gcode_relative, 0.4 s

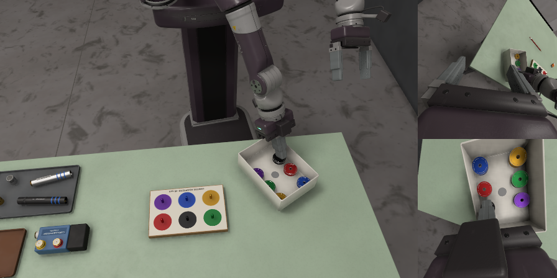R 595 69 894, 39 17 -90, 39 -92 0, 0. L 493 277 1048, 72 -9 -69, 19 -93 32, 94. Camera 1090 -192 1669, -60 7 -79, 18 98 -5

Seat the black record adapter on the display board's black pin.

T1 G91 G1 X-0.3 Y-0.1 Z-13.5 A-0.4 B-0.1 C0.0 S0.0
T2 G91 G1 X-0.5 Y-0.1 Z0.3
